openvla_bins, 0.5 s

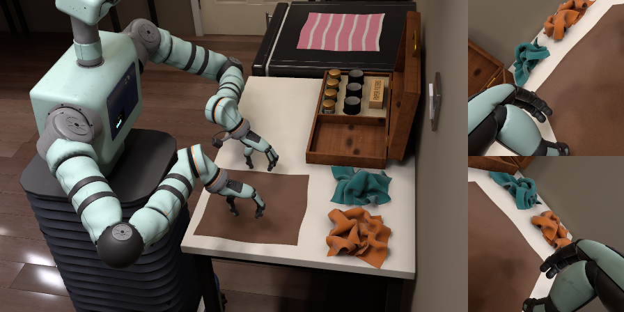R 32 140 1435, 17 78 61, 98 -4 -22, 40, tips 13 13 104, 17 66 105, 4 66 105. L 75 29 1629, 10 77 63, -97 -7 24, 40, tips 13 -13 105, 18 -66 105, 3 -66 105. Base. Camera 1087, -10 -77 -62

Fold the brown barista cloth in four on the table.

120 132 126 134 131 146 126 128 128 128 128 128 128 128 128 128 128 128 128 128 128 128 126 128 128 128 128 128 128 128 128 128 128 128 128
